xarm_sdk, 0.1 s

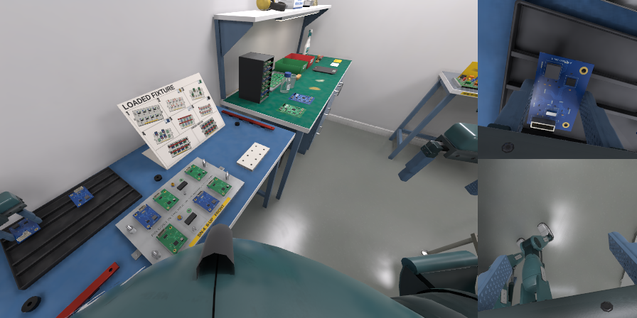R 266 -446 269, 0 0 -100, -39 -92 1, 110. L 367 637 36, 0 0 -100, 80 -61 -1, 51. Base. Camera 110 -8 539, 69 -7 -72, -10 -99 0
right.set_servo_cartesian([266.1, -445.6, 268.7, 179.7, 0.1, -22.8])
right.set_gripper_position(850)
left.set_servo_cartesian([367.5, 636.8, 35.9, -179.7, 0.0, 52.7])
left.set_gripper_position(394)
base.move(0.0, 0.0, 0.0)

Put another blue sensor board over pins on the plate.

right.set_servo_cartesian([266.0, -445.8, 268.7, 179.8, 0.2, -22.8])
left.set_servo_cartesian([366.5, 596.7, 55.9, -179.7, 0.0, 66.7])
left.set_gripper_position(321)
base.move(0.1, -0.1, 0.0)
